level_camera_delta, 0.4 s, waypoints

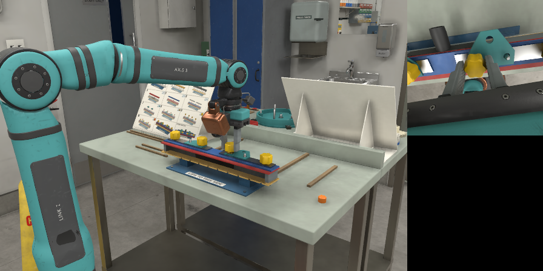R 74 364 1055, 0 100 0, 79 0 -61, 35. Base. Camera 477, -1 30 96, 100 3 0

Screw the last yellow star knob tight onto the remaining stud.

R501499500500506500490 B500500500
